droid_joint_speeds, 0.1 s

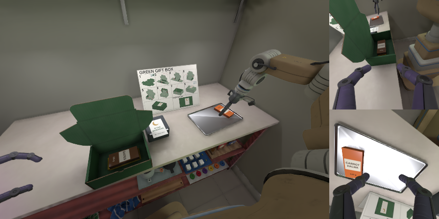R joints 120 72 -121 73 -76 14 -19, 395 -575 894, 20 9 -98, -35 94 2, 69, tips 0 -43 146, 0 42 147. L joints 80 68 -71 97 -65 43 121, 386 258 975, 2 -82 -56, -98 10 -17, 60, tips 0 39 147, 0 -38 146. Torso joints 444. Base. Head -26 40. Camera 102 -38 1323, 69 -34 -64, -44 -90 0

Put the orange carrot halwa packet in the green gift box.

[-0.35, -0.49, -0.26, -1.63, 0.06, 0.57, -0.58, 0.46, 0.000, 0.000, 0.000, 0.000, 0.000, 0.000, 0.00, 0.00, 0.00, 0.00, 0.00, 0.00, 0.00, 0.52, 0.000, 0.000, 0.000, 0.000, 0.000, 0.000, 0.000, 0.000, 0.000, 0.00, 0.00, 0.00]
